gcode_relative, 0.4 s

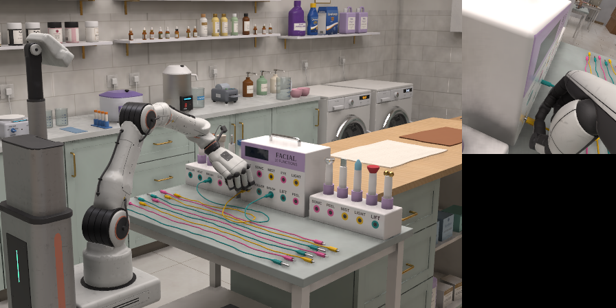R 731 65 52, 35 2 -93, 1 -100 -2, 0, tips 24 58 153, 27 74 155, 9 63 94, -14 59 84, -31 58 76. Base. Camera -1011 -1597 746, 69 69 -22, 70 -71 0

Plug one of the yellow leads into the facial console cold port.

G91 G1 X-2.7 Y0.1 Z-0.5 A0.0 B0.0 C0.0 S7.2
M100 (thumb) -1.1 -20.0 5.7
M100 (index) -3.0 20.0 4.7
M100 (middle) 0.4 -1.0 11.8
M100 (ring) 0.3 -1.2 5.5
M100 (little) 0.1 -2.2 4.6
